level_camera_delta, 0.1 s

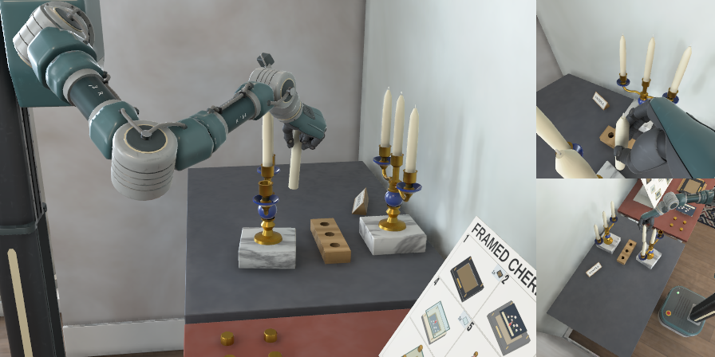R 62 388 1293, -20 82 54, 95 2 32, 13, tips 15 33 124, 24 61 125, 7 61 126, -10 43 56, -22 42 51. Base. Camera 671, 0 34 94, 100 1 0

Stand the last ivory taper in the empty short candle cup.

R475466464501513501487t501513496i499494498m499491496r500500500l500500500 B500500500
